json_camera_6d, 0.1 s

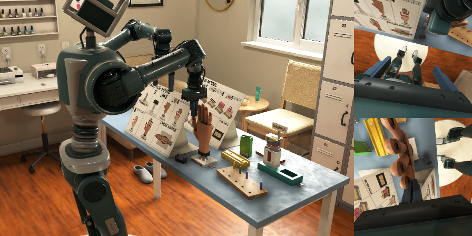R 76 -19 1774, -1 93 36, -82 19 -53, 2. L -60 -138 1676, -1 94 34, 58 28 -76, 110. Base. Camera 806, 1 -94 -35
{"right": {"position": [0.076, -0.019, 1.774], "rotation": [0.567, 0.300, -0.768, -0.824, 0.195, -0.532], "gripper": 0.002}, "left": {"position": [-0.060, -0.138, 1.676], "rotation": [0.811, -0.195, 0.551, 0.585, 0.284, -0.760], "gripper": 0.110}, "base": [0.000, 0.000, 0.000]}

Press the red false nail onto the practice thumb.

{"right": {"position": [0.077, -0.007, 1.777], "rotation": [0.567, 0.295, -0.769, -0.823, 0.190, -0.535], "gripper": 0.000}, "left": {"position": [-0.058, -0.137, 1.677], "rotation": [0.811, -0.193, 0.552, 0.585, 0.284, -0.760], "gripper": 0.110}, "base": [0.000, 0.000, 0.000]}
